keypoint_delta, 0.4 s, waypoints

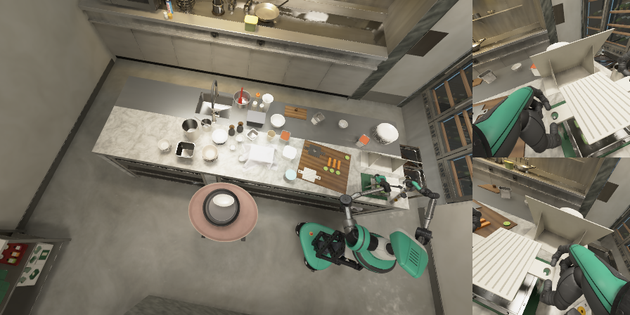R 1618 1697 422, -36 93 6, 17 0 99, 16, tips 19 25 107, 21 67 109, 6 45 62, -10 43 56, -22 42 50. L 1405 1693 457, 37 93 -6, -16 0 -99, 16, tips 17 -24 108, 18 -66 108, 6 -45 63, -10 -43 56, -22 -42 51. Base. Camera 1925, 5 93 37, 100 -5 0

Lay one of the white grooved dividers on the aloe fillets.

R498525502502500515497500486t503520491i500480489m500500500r500500500l500500500 L498521504502501513498501485t502479490i504519489m500500501r500500500l501501501 B500500500
